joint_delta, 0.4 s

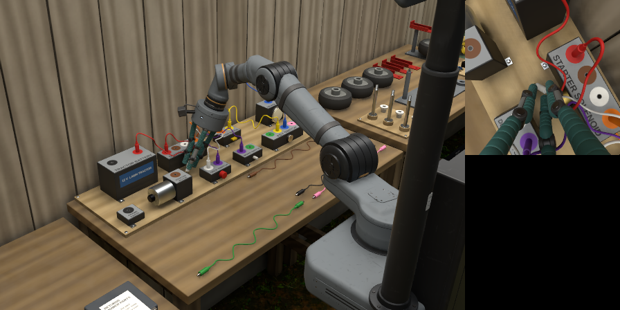R joints 18 -9 63 52 5 70 35, 756 -34 43, 19 33 -92, 94 21 27, 20. Torso joints 722. Base. Camera -398 932 937, 61 -61 -50, -70 -71 1

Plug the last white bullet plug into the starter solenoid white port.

R485511524427443564486500
